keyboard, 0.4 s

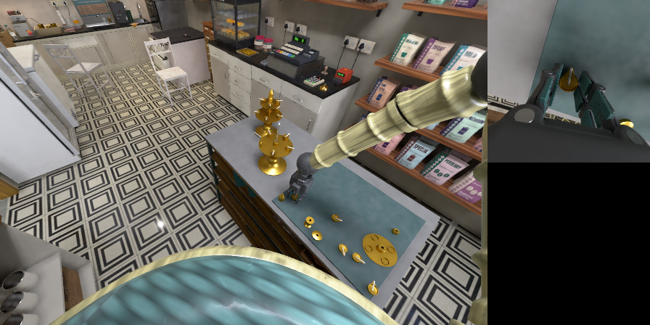R 243 746 461, 0 100 0, 70 0 -71, 33. Base. Camera 1642, 0 74 67, 100 0 0

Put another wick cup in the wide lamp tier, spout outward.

> a1 r7 x8
